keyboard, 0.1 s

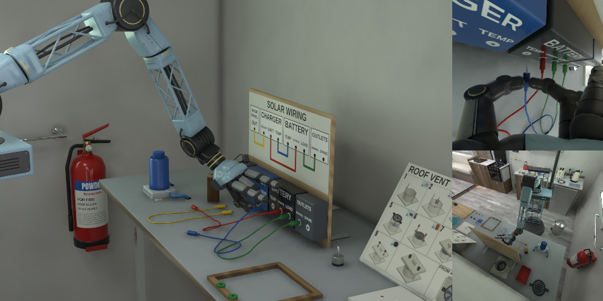R 96 712 2051, 67 69 -26, 33 -59 -73, 6, tips 0 -18 159, 30 121 160, 0 12 160, -30 116 165. Camera 780, 0 25 97, 100 0 0

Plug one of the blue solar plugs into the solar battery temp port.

> d2 w1 k1 e1 j2 x6
